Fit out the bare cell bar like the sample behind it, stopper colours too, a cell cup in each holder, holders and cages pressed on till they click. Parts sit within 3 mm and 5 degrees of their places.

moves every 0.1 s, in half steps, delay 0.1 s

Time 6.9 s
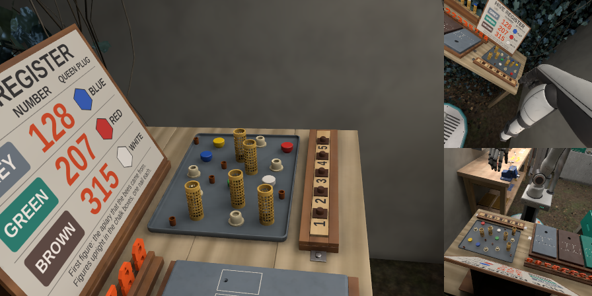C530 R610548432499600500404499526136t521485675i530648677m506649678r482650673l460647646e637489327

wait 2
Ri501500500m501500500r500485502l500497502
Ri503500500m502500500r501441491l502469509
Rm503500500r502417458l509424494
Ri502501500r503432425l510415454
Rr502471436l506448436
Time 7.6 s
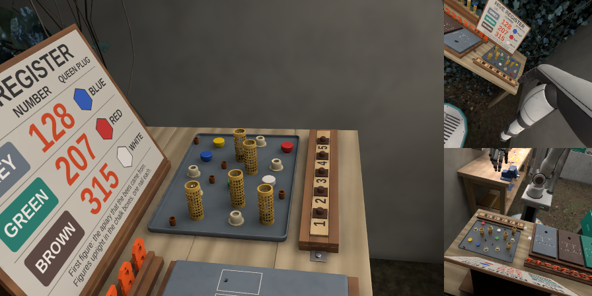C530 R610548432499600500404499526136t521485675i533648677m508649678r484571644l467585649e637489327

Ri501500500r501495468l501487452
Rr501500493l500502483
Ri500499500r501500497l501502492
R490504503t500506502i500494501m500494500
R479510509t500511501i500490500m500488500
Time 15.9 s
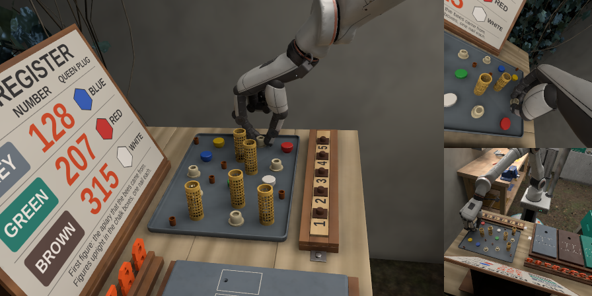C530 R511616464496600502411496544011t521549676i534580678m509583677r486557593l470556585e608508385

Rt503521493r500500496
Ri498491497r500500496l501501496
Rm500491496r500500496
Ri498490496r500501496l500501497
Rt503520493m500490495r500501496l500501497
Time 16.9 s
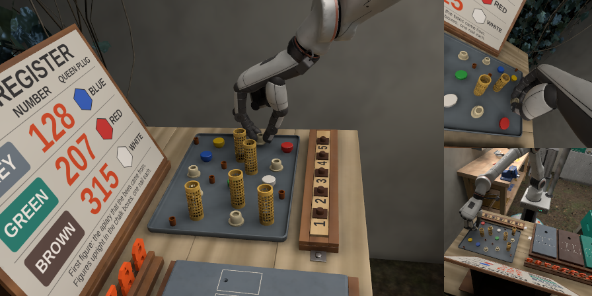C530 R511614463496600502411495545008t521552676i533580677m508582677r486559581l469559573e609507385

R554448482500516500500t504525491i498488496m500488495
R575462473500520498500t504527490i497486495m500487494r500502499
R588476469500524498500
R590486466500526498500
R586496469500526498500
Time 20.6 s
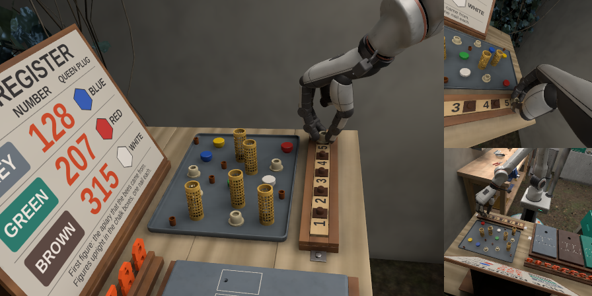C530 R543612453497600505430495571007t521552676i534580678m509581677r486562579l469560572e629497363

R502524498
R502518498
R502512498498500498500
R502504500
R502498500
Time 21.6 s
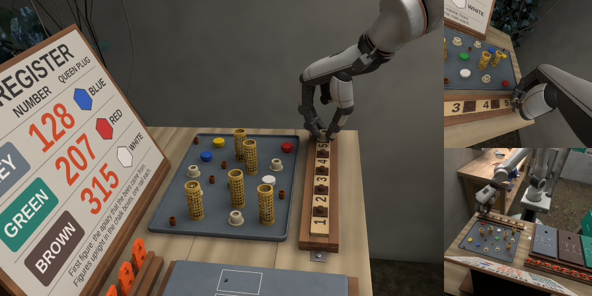C530 R543610453498600504430496571007t521552676i534580678m509582677r486562579l469560572e630497363

hold
hold
R502502500
R502506500
R502506500
R502506500t502521492i498490496m499490495
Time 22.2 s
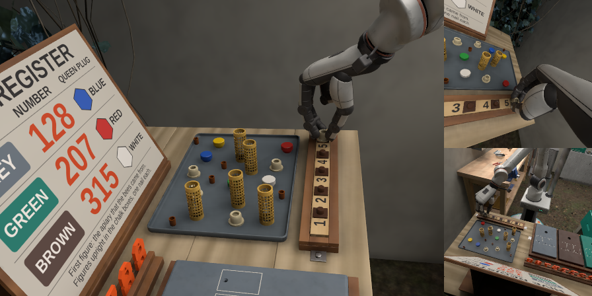C530 R543610453498600504430496571007t521552676i534580678m509582677r486562579l469560572e630497363

Rt501507498i499496499m500496499
Rt500499500i500501500m500501500
Rt500499500i500501500
Rt500499500i500502500m500502500
Rt500498500i500502500m500502500
Rt500497500i500503500m500503500
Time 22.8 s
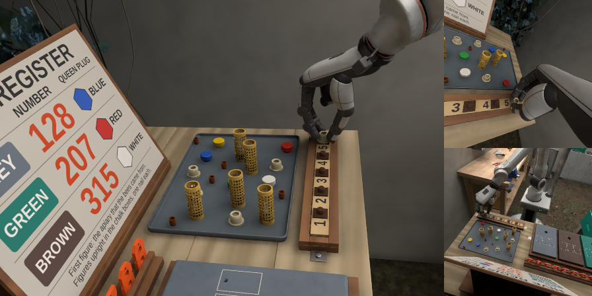C530 R543611453498600504430496571013t521550676i534583678m509584678r486562579l469560572e630497363

Ri499503499m500503499
Ri500502500r500500501l500500501
Rt500499500i500502500m500501500r500500504l500499502
Rm500500501r500497508l501497507
Rt500499500r500495507l502495507
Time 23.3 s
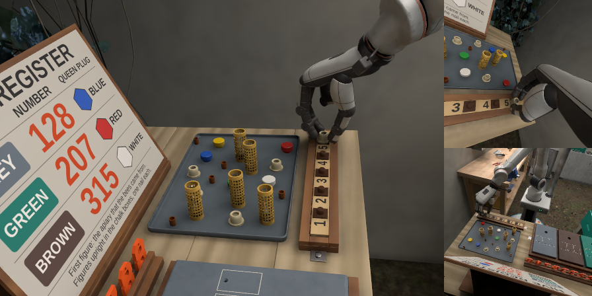C530 R543611453498600504430496571019t521547676i534587678m509588677r486561582l468559574e630497363

Rr500497507l501498507
Rr500499506
Rr500500503l500501504
R500496500r500500503
R498484500l501500502
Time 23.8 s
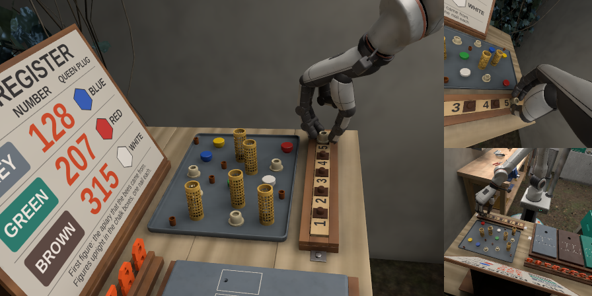C530 R543611453498600504430496571020t521546676i534587678m509587678r486557592l469556583e630497363

R492470501l501499501
R473456506500506500500
R449448514502510502500t501501500i500498500m500498500
R426454519502514502500t501505499m500497499r500500499l500500499
R410466523500518500500t500500501i500499500m500499500r499500500l500501500
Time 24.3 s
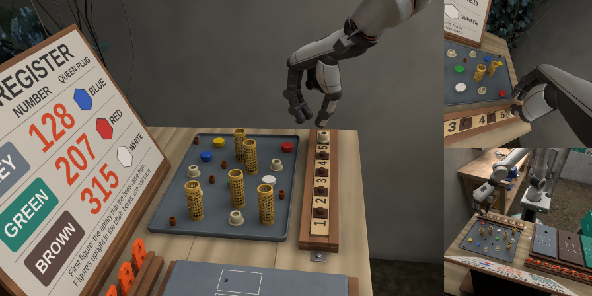C530 R535601455497600505434495575018t521547676i534586678m509586678r486557594l470555585e629497363

R403474527500518500500t501506499i499497499m500497499r500500499l500500499
R401476527502518502500t502515495i499492497m500492497r500500496l500501497
R405480524505518503500t500499501i500501501m500501501r500500501l500500501
R401482525505520503500t499493502
R399486527503520504500m500505502l501500502
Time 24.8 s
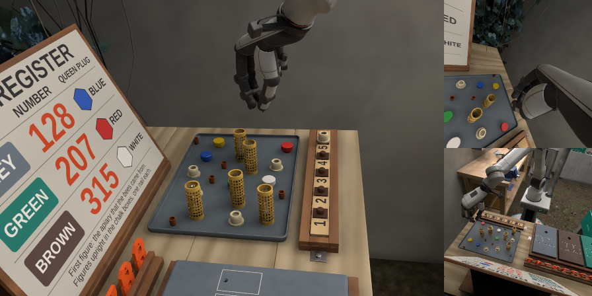C530 R509595462498600505448495585008t522554675i533583677m509583677r486557593l469556584e613502373

R401490527503518504500l501500500
R403494527505518503500
R405500526504518501500
R420514520502516502500
R440526515503512504500
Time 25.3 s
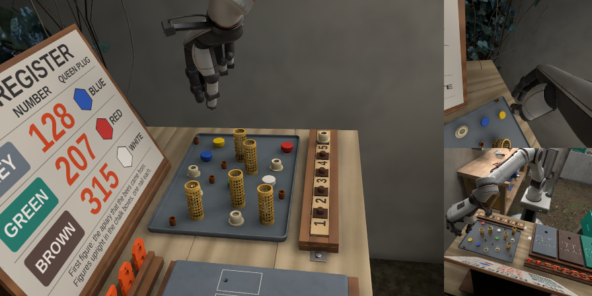C530 R482594469499600506465494593017t521548676i533586678m509585678r486557594l470556585e590517383

R467530509
R490524501
R502512498
hold
hold
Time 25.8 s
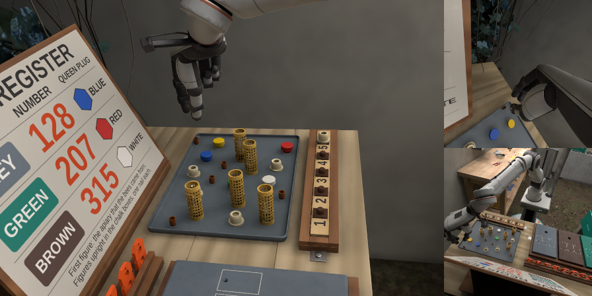C530 R476600471497600507468492595017t521548676i533586678m509586678r486557594l470556585e581525386

hold
hold
R502498500
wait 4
R501510496
R503526493
R503542493
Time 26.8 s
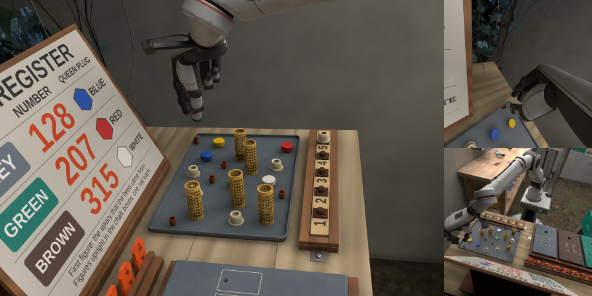C530 R476602471497600507468492595017t521548676i533586678m509585678r486557594l470556585e582525386

R501548496
R501548496
R504542497
R502528500
R502516500
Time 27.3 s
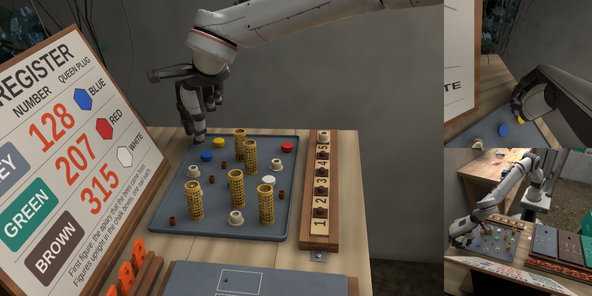C530 R476614470498600507468492595017t521548676i533586678m509585678r486557594l470556585e580527386

R506506497
R509500493
R511496492
R511496492
R511498492i500499499
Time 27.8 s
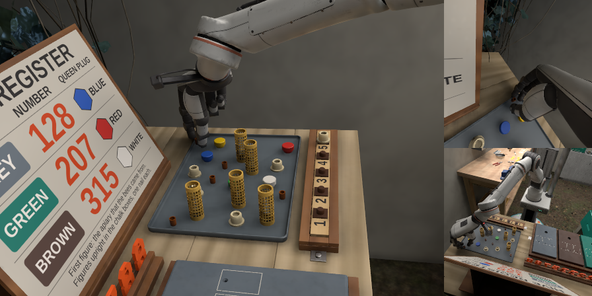C530 R477615469497600508468492595017t521548676i534587679m509585678r486557594l470556585e581526386

R511500492
R511498492
R509498493
R509498493
R509498493
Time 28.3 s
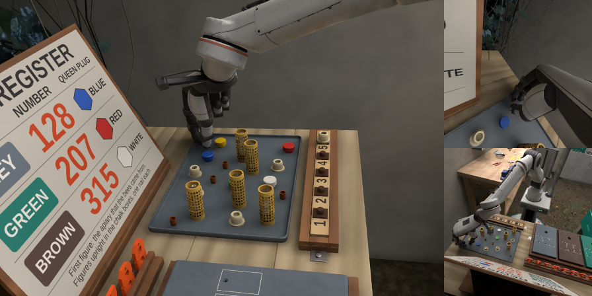C530 R480616467497600508468492595017t521548676i534586678m509585678r486557594l470556585e583523384

hold
R502496500
R503494508
R504492514
R503494510
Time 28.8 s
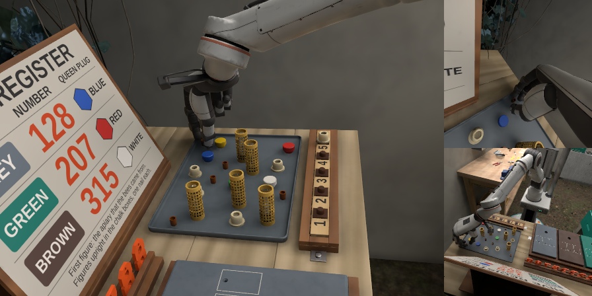C530 R481615468497600508468492595017t521548676i534586678m509585678r486557594l470556585e583523384

hold
hold
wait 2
R504502501
R507506503500502500500
R505510503
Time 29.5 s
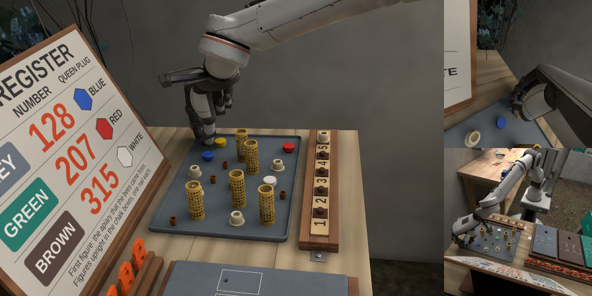C530 R481615469497600508469492595017t521548676i534586678m509585678r486557594l470556585e583523385

R502510500
R502506498
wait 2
Rt500501500i500498500m500497500
Rt500504500i500496500m500495500
Rm500495500
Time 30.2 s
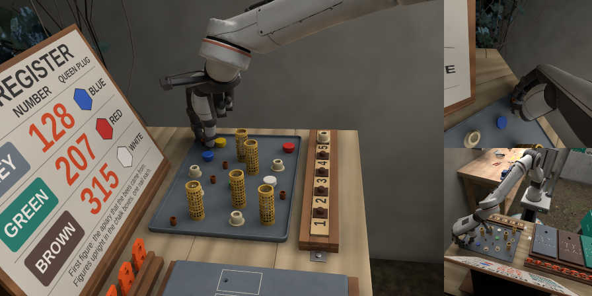C530 R481617469497600507469492595015t521548676i534585678m509585678r486557594l470556585e583523385

Rt500504500i500496500m500495500
Rt500504500i500496500m500495500
Ri500496500m500495500
Rt501500500i499500500m500499500
Rt501503499i499499499m500500499r500500498l500500498
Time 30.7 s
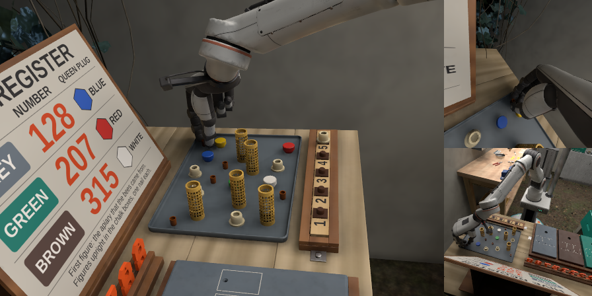C530 R481617469497600507469492595004t521553677i534580678m509576678r486557594l470556585e583523385

Rr500500496l500500496
Rt500504499i500497499m500498499r500500496
R502502500r500500496l501501496
Rm500499500r500501497
Rr500501497l500501498
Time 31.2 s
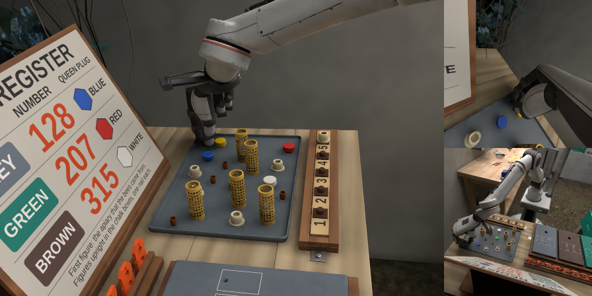C530 R481617469497600507469492595002t521554676i534580678m509575677r486557589l470556580e583523385

R502500500r500502498
R504486499
R508470497500498500500
R525452494500494500500
R547446489500492500500
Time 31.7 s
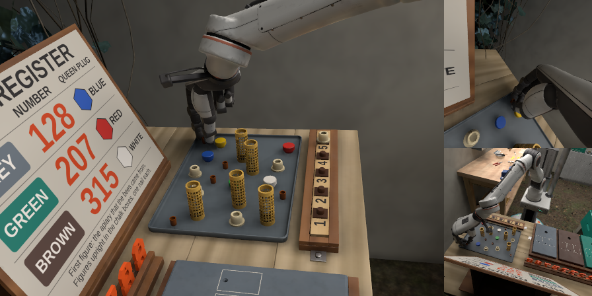C530 R482614469497600507469492595002t520554676i534580678m509575677r486559586l469557578e584522385

R570452483500486500500
R586460481498482500500
R592470480498482500500
R596474480498482498500
R596480478498480498500
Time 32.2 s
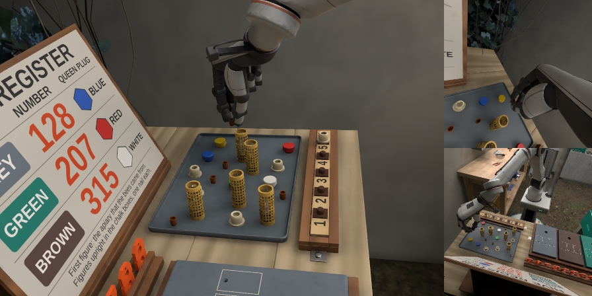C530 R500603465496600508456491590002t520554676i534580678m509575677r486559586l469557578e602507378

R598482477498480498500
R600484479498480498500t502502499
R600486479498480498500
R596492480498482498500
R592498480498482498500
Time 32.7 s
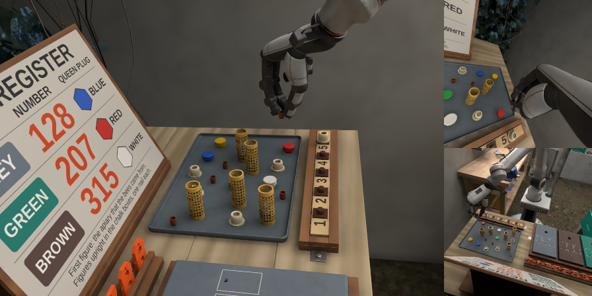C530 R526598459495600507440491580002t521554676i534580678m509575677r486559586l469557578e623498367

R576512483498484498500
R559526487498488498500
R533532493
R512526498498498498500
R502516500
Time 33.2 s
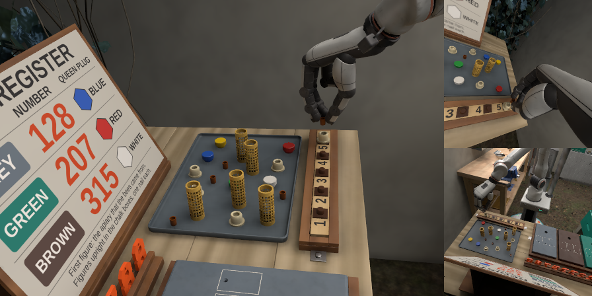C530 R544603455494600506431492572002t521554676i534580678m509575677r486559586l469557578e633496360

R500506500
hold
hold
hold
R500504500496500501500
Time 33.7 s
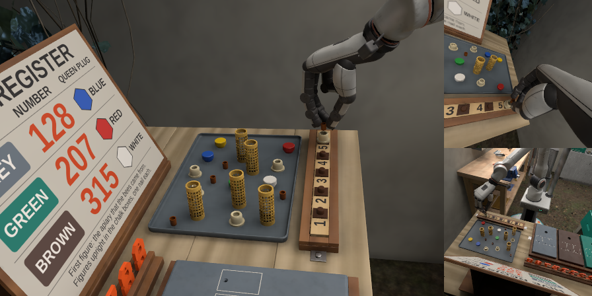C530 R544605455495600505430493571002t521554676i534580678m509575677r486559586l469557578e632496361

R500510502494500501500
R500510502494500503500
R502506500498500502500
R502502500
hold
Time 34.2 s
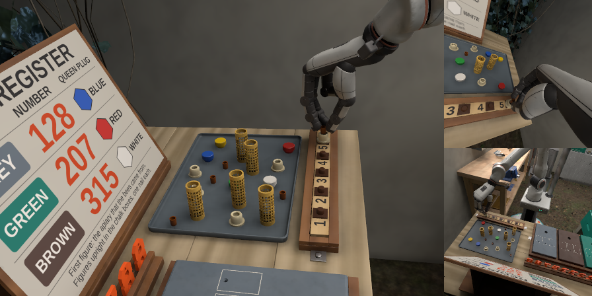C530 R544607455494600502430494572002t521554676i534580678m509575677r486559586l469557578e631497363

hold
hold
Rt501501500i500498500
Rt500499500i500499500
Ri500501500m500501500
Rt500498500i500502500m500502500
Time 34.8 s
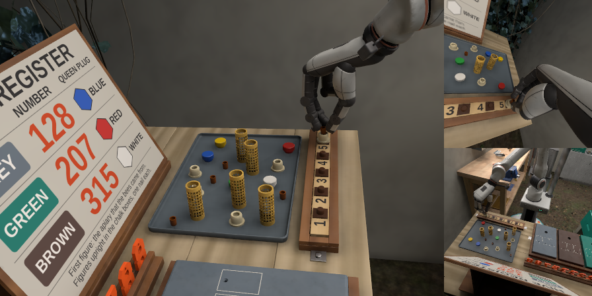C530 R544607455494600502430494572003t521553676i534580678m509575677r486559586l469557578e631497363

Rt500498500i500503500m500503500
Rt500497500i500503500m500504500
Rt500497501i500503500m500508501r500500503l500500502
Rm500507501r500498504
Rr500498504l500500502
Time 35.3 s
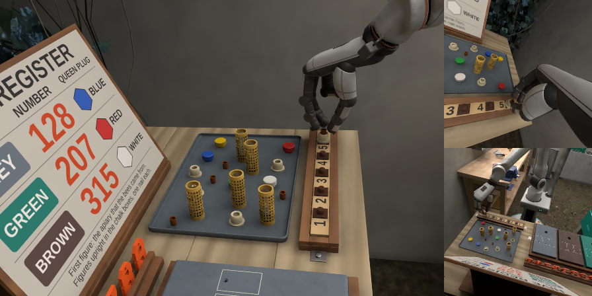C530 R544607455494600502430494572011t521549676i534584678m509580677r486559587l469557579e631497363

Rt501499500i500501500m500502500r500500503l500500502
Rr500500503l500500502
Rr500500503
Rl501499501
Rl501499501
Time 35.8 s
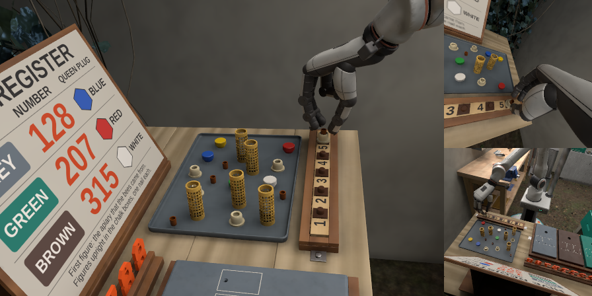C530 R544607455494600502430494572016t521548677i534586678m509585678r486557593l469557582e631497363

Rl501499501
R500492498l500499501
R498478498l500499501
R483462494500502500500
R460452490500506500500
R433454484500510498500t500498500i500502500m500502500
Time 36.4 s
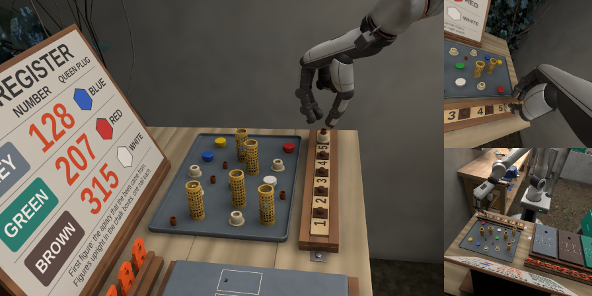C530 R541602454494600502431494572016t521548677i534586678m509585678r486557594l469555584e632496361

R414464479500514498500
R405476476500514498500t500498500
R401480474502514500500
R399484475502516500500
R399486475502516500500
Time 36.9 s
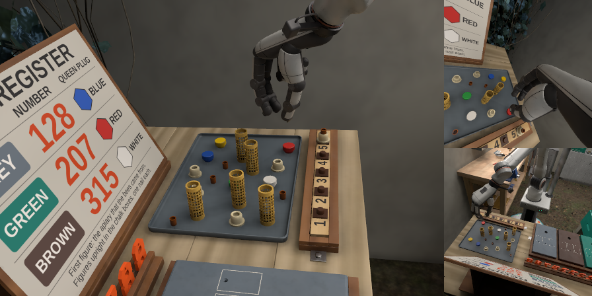C530 R517594448496600503441495581021t521545677i534587678m509587678r486557594l469555584e623498365

R401490474500514500500
R399494475500514500500
R401498474502516500500
R403500474502516502500
R412510477502512502500
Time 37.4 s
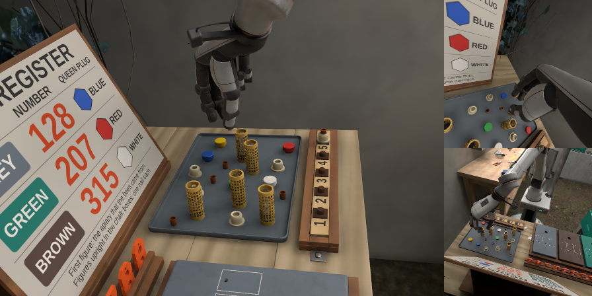C530 R490592442498600503455496589021t521545677i534587678m509587678r486557594l469555584e604504370

R429524482500510500500
R456532488500506502500
R483528496
R500520498500500502500
hold
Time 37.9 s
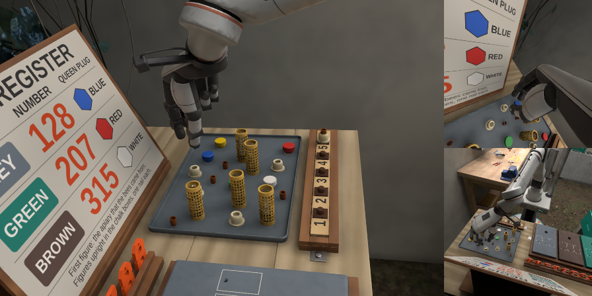C530 R476599438498600504461496592021t521545677i534587678m509587678r486557594l469555584e589513372

R502500500
hold
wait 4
R502498502
hold
hold
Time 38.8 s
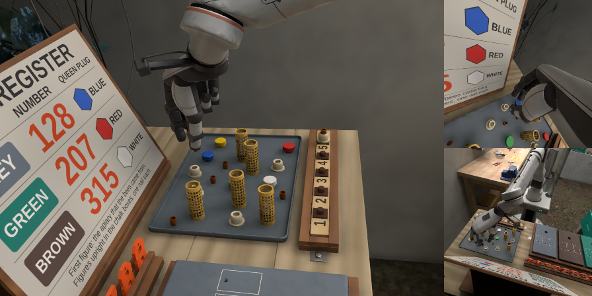C530 R477599438498600504461496592021t521545677i534587678m509587678r486557594l469555584e589513372

hold
R502510500
R502528500
R502546500500498500500
R504554499
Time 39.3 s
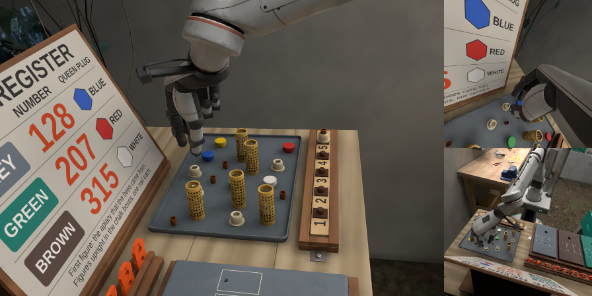C530 R476604439498600504460496592021t521545677i534587678m509587678r486557594l469555584e589514372

R504554499
R504546499
R502530500
R502518500
R502508500
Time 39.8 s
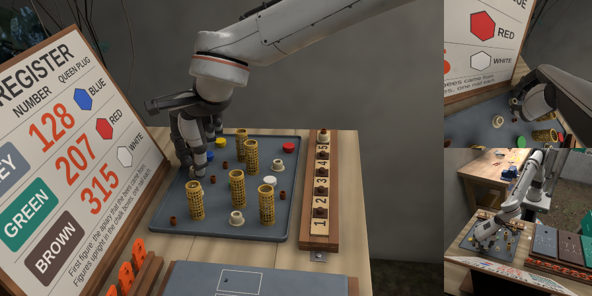C530 R477616439498600504460496591021t521545677i534587678m509587678r486557594l469555584e586516373

hold
hold
Rt500503500i500497500m500497500
Rt500506500i500495500m500495500
Ri500494500m500495500
Rt500505500i500494500m500495500
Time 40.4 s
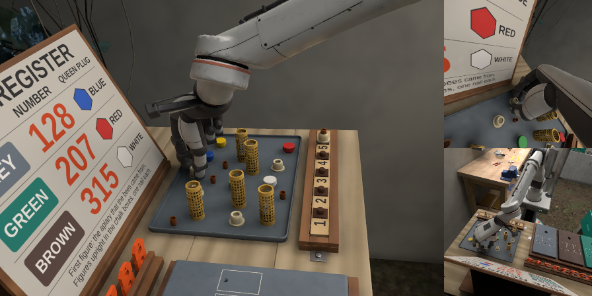C530 R477616439498600504460496591014t521549677i534584678m509584678r486557594l469555584e585516373

Rt500499500i499499500m500495500
Rm500495500
Rt501509497i499494498m500498498r500500499
Rt502521494i498489497m500495497r500500496l501501497
Rt502526492i498487496m499493496l501501496
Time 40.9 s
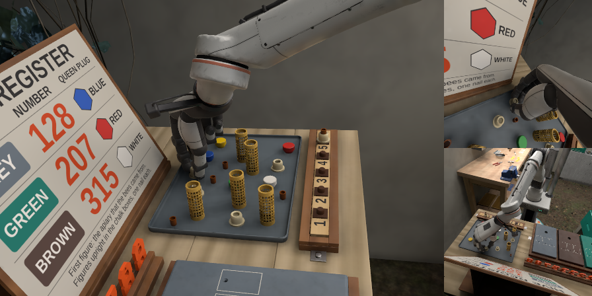C530 R477616439498600504460496592010t521549677i534582678m509579678r486557593l469555584e586516373

Rt503523492m499492496r500500496
Rt503522492i497486495m499491495r500500496l501501496
Rt504522492r499500496
Rt504523492m500490496r499501496l501501497
R502498500i497485495r500501496l500501497
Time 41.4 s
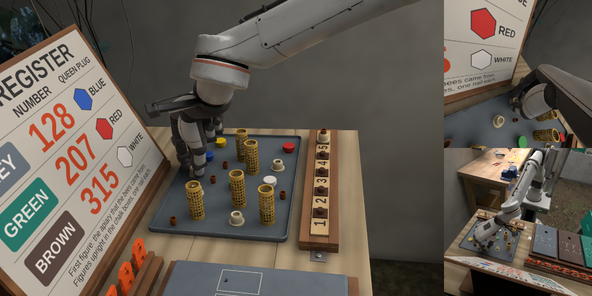C530 R477616439498600504460496591007t520552676i534582679m508579677r486557586l470557578e586516373

R502484500t504524491i497485494m500490495r500501496l500501497
R504466499t504525491r500501496l500501497
R512438500t504527490i496484494m499489494l500501497
R526422500500496500500r499502498
R553424500500492500500t504529488i496483493m499488494l500501499
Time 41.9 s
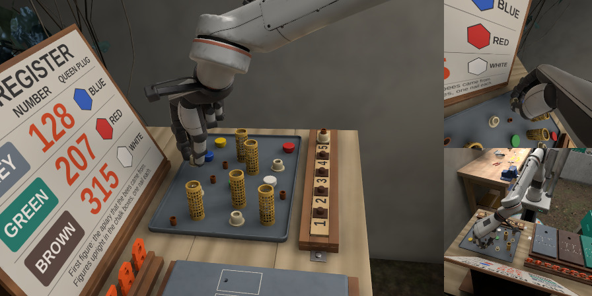C530 R478607439498600504460495591007t521552676i534581679m509579677r486558581l469559573e588514372

R579436500500488500500t504530488r499502499
R595456500498484500500i496482493r500502499
R601474499498482500500
R607488500500484498500
R607494500500484498500
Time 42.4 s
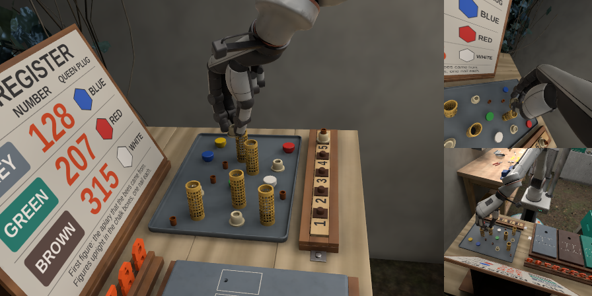C530 R501595439496600504447495585006t521553676i534581678m509579677r486561580l469560572e610502367

R609500502498482498500
R607504502498484498500
R607512500500484498500
R601520499500484498500
R581534500498488498500
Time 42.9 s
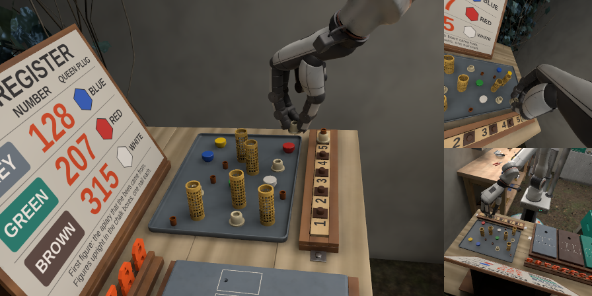C530 R530597439496600504434494575006t521553676i534581678m509579677r486561580l469560572e632496358

R559546501498492498500
R530544500
R508532501
R500518500500500498500
hold
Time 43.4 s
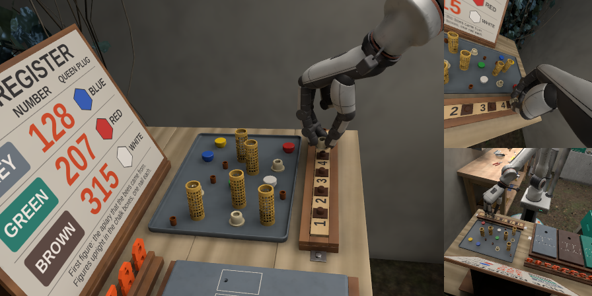C530 R540607439496600503430495572006t521553676i534581678m509579677r486561580l469560572e636496355

hold
hold
hold
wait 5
R500504498
R499508496502498498500
